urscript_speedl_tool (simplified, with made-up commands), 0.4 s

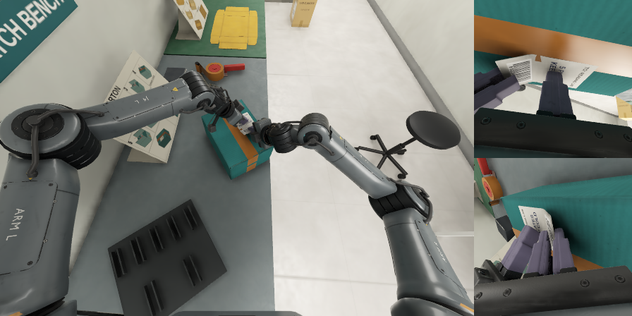R 63 532 382, -34 70 63, 32 72 -62, 9. L 29 534 433, 51 82 27, -47 0 88, 0. Base. Head 0 64. Camera 687, 0 90 44, 100 0 0

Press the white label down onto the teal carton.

right: speedl(in_tool([0.000, 0.000, -0.008, 0.00, 0.00, 0.00]), a=5)
right: rq_move(230)
left: speedl(in_tool([0.000, 0.000, 0.000, 0.00, 0.00, 0.00]), a=5)
left: rq_move(252)
set_base([0.000, 0.000, 0.000])
set_head([0.00, 0.00])
